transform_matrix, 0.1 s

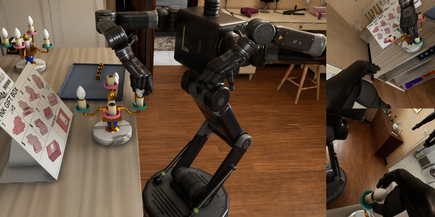R 352 48 1063, 3 -2 -100, -50 87 -3, 34, tips 15 22 124, 24 71 125, 7 71 125, -10 41 64, -22 39 59. L 236 341 1183, 0 0 -100, -94 34 -1, 96, tips 15 12 123, 21 -106 124, 4 -106 125, -13 -107 122, -28 -104 102. Base. Camera 888 991 1652, -48 -70 -52, -84 54 5
right matrix: -0.866 -0.500 0.029 0.352 -0.501 0.865 -0.019 0.048 -0.016 -0.031 -0.999 1.063; gripper: 0.034; thumb: 0.015 0.022 0.124; index: 0.024 0.071 0.125; middle: 0.007 0.071 0.125; ring: -0.010 0.041 0.064; little: -0.022 0.039 0.059
left matrix: -0.335 -0.942 0.005 0.236 -0.942 0.335 -0.001 0.341 0.000 -0.005 -1.000 1.183; gripper: 0.096; thumb: 0.015 0.012 0.123; index: 0.021 -0.106 0.124; middle: 0.004 -0.106 0.125; ring: -0.013 -0.107 0.122; little: -0.028 -0.104 0.102
base: 0.000 0.000 0.000

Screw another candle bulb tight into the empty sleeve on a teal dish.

right matrix: -0.566 -0.824 0.034 0.352 -0.825 0.566 -0.014 0.050 -0.008 -0.036 -0.999 1.064; gripper: 0.035; index: 0.024 0.072 0.126; ring: -0.010 0.041 0.065; little: -0.021 0.040 0.059
left matrix: -0.335 -0.942 0.006 0.236 -0.942 0.335 -0.001 0.342 -0.001 -0.006 -1.000 1.183
